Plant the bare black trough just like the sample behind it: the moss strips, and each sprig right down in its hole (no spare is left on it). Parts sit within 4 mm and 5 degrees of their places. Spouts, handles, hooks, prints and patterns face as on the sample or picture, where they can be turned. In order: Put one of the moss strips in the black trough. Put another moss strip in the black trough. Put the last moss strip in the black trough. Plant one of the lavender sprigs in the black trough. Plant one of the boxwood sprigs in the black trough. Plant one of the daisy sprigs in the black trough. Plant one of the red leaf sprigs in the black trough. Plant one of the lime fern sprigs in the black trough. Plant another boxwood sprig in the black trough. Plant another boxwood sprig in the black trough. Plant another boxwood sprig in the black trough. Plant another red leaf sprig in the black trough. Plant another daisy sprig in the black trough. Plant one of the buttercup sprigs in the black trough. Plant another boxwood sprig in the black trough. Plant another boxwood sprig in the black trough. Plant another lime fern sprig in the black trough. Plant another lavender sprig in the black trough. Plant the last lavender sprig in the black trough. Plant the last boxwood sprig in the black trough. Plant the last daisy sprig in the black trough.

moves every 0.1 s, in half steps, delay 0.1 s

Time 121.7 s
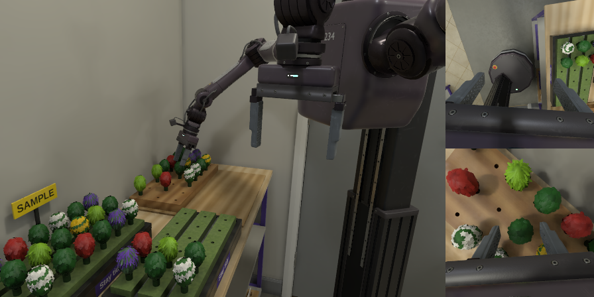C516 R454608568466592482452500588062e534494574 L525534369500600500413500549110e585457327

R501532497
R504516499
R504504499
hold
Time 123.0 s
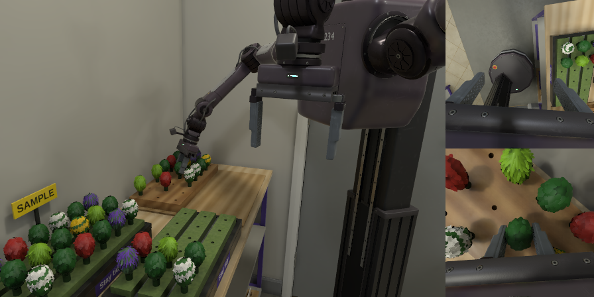C516 R454616568466592482452500588038e531498573 L525534369500600500413500549110e585457327

R503438497
R502414489
R503406473
R503424442
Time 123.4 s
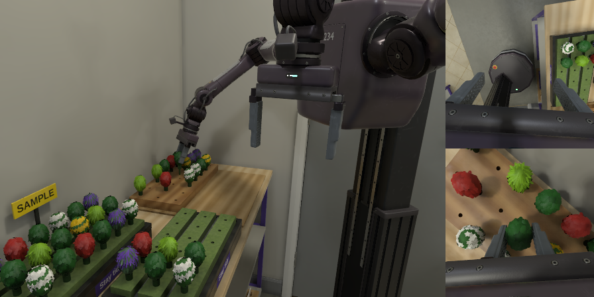C516 R454602566466592482452499588037e536492575 L525534369500600500413500549110e585457327

R503452412500500500505
R503476395
R501490389500500500507
R503498389
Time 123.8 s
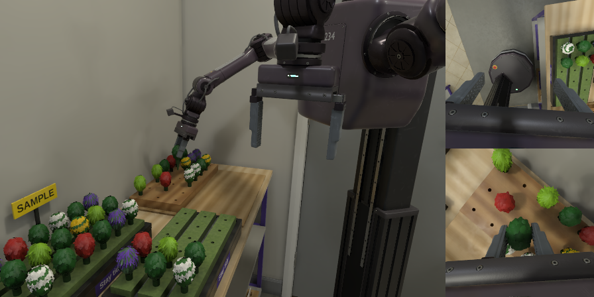C516 R454593547466592482452499588036e540488576 L525534369500600500413500549110e585457327

R504498390
R505498390498500501500
R505498390
R504498390
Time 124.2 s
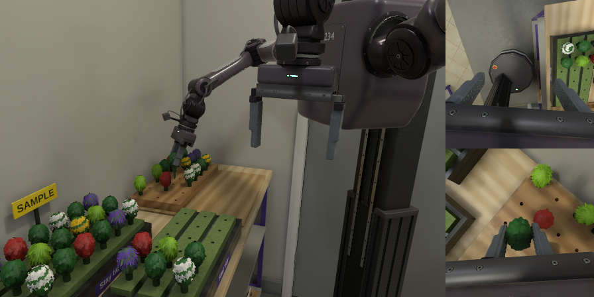C516 R454593523466592482452500588036e533493574 L525534369500600500413500549110e585457327

R504500390
R504500390e439538466
R504500390
R502498391
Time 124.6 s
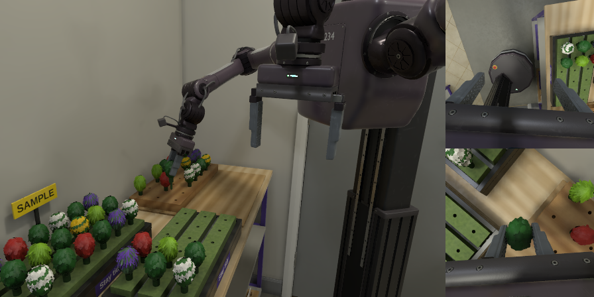C516 R455593498466592482452500588036e522501569 L525534369500600500413500549110e585457327

R506500392
R504498392
R504498390
R504498390e436532416
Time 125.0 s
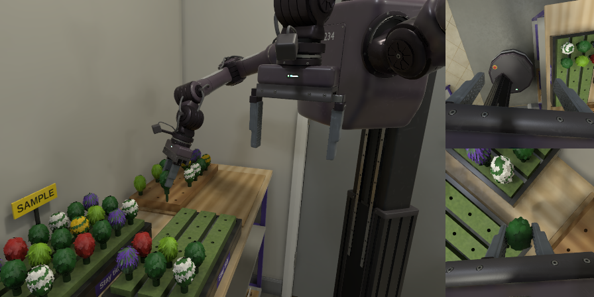C516 R455593474466592482452500588036e509510557 L525534369500600500413500549110e585457327

R504498392
R504498392
R504500392
R505502394500500500500
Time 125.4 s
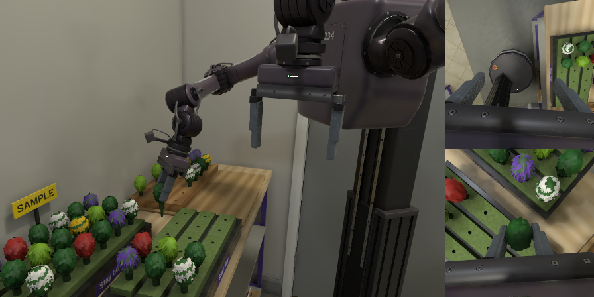C516 R455593453466592482452500588036e496517538 L525534369500600500413500549110e585457327

R504504399e469514401
R504514422
R503520450
R503514478
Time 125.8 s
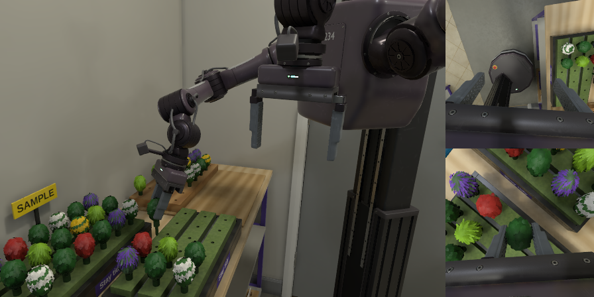C516 R456596430466592482453499588036e490521518 L525534368500600500413500549110e585457327

hold
R501498504
hold
hold
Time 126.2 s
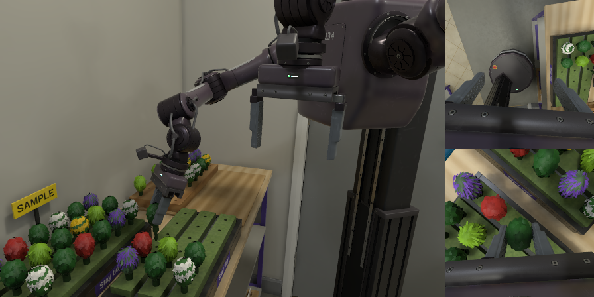C516 R456597428466592482452500588036e490523515 L525534369500600500413500549110e585457327

hold
hold
R501500504
hold
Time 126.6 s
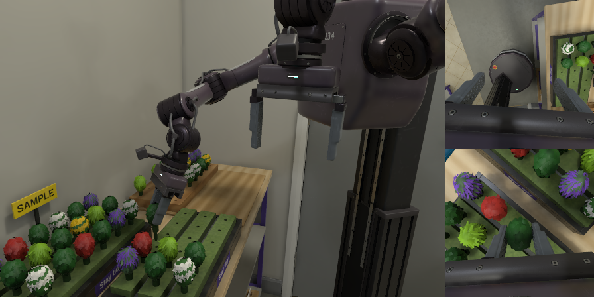C516 R456597428466592482452500588036e490523515 L525534368500600500413500549110e585457327

hold
hold
R503508501
R503518503
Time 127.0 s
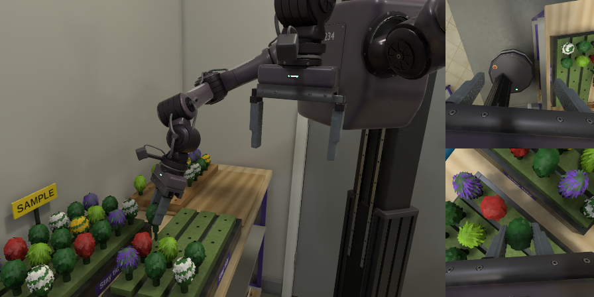C516 R456598428466592482452500588036e490523515 L525534369500600500413500549110e585457327

R501522504
R501524504
R501524502
R501524502
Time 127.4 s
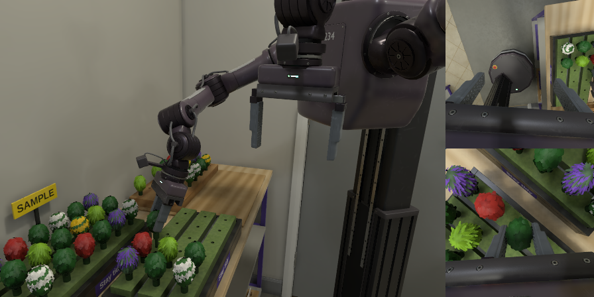C516 R456603428466592482452500588036e491524515 L525534369500600500413500549110e585457327

R503526503
R503526503
R503524503
R501520504
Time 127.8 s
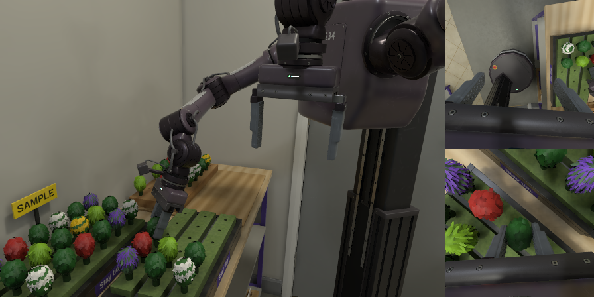C516 R456607428466592482452500588036e492526515 L525534369500600500413500549110e585457327

R501514504
hold
hold
hold
R501500502500500500500
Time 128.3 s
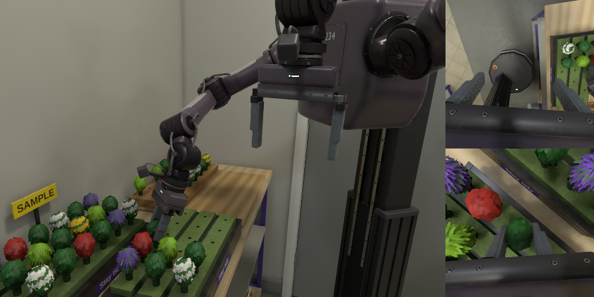C516 R456609428466592482452500588036e492527515 L525534369500600500413500549110e585457327

hold
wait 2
R503498501
hold
hold
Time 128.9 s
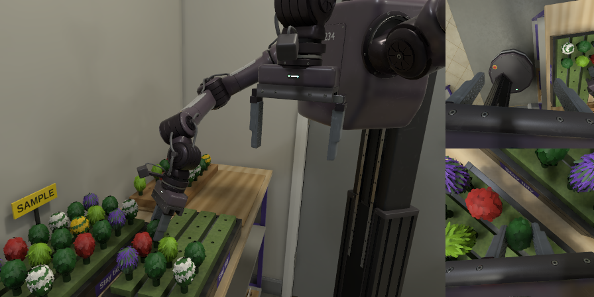C516 R456609428466592482452500588036e492527515 L525534369500600500413500549110e585457327

hold
R501498502500500500526
hold
hold
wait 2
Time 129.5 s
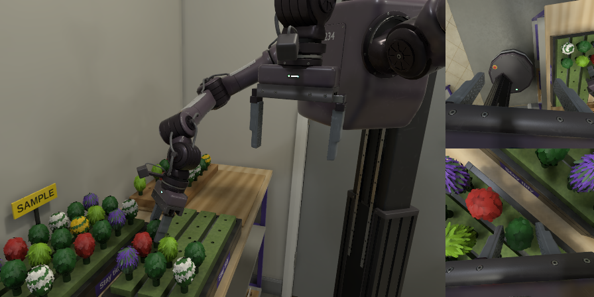C516 R456609428466592482452500588056e492527514 L525534369500600500413500549110e585457327

hold
hold
R503482503
R503456503
R503428508
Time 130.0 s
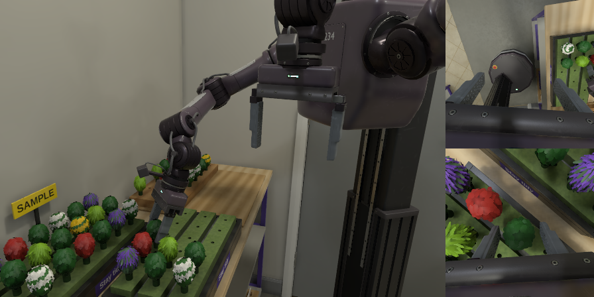C516 R456608428466592482452499588062e492527515 L525534369500600500413500549110e585457327

R504408518499500498500
R507418544e491464535
R511446579e506472566
R515474603e523480589
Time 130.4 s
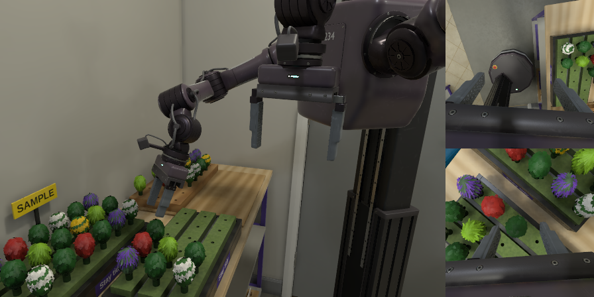C516 R456590433466592481452500588062e490521520 L525534368500600500413500549110e585457327

R517492613
R516502611
R515508609
R515508609
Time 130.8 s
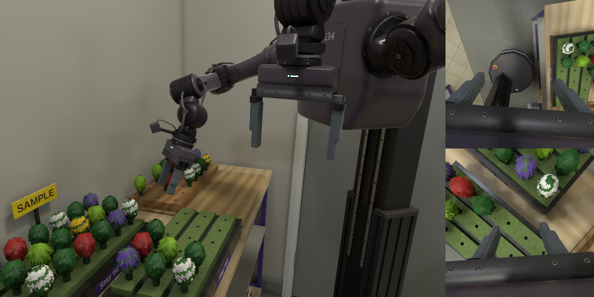C516 R460587456466592481453500588062e498517542 L525534369500600500413500549110e585457327

R515508609
R515508609
R515508609
R517508608
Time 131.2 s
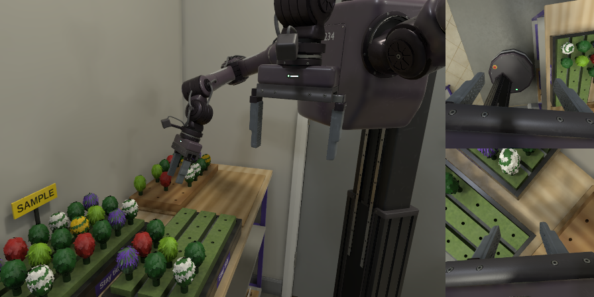C516 R462589477466592482452500588062e513509561 L525534369500600500413500549110e585457327

R517508608
R517508608
R515508609
R515508609
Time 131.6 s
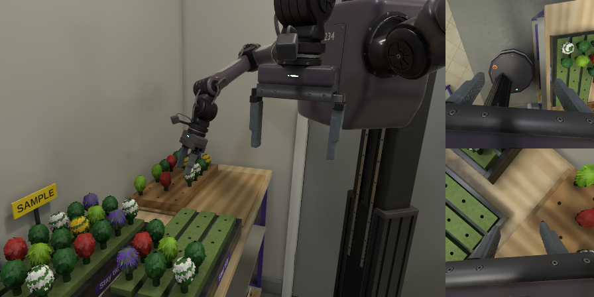C516 R466591504466592481452500588062e530496573 L525534369500600500413500549110e585457327

R515506609
R517506608e548458509
R517508608e540466505
R515508607e535472502
